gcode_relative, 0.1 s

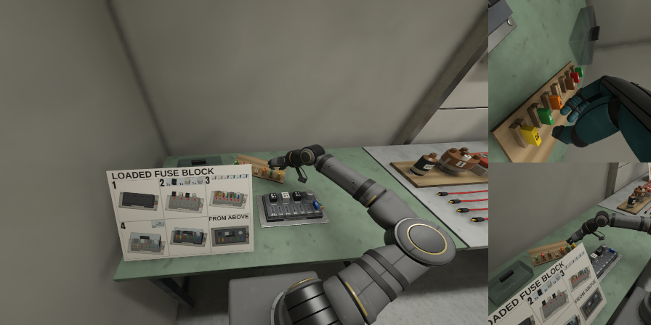R 553 -46 85, 49 -18 -85, 35 94 0, 16, tips 12 24 105, 17 53 105, 3 53 105. Base. Camera 24 151 591, 75 -7 -66, -9 -100 0

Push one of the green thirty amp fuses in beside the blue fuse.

G91 G1 X4.8 Y2.7 Z-2.6 A0.1 B0.0 C-0.5 S16.3
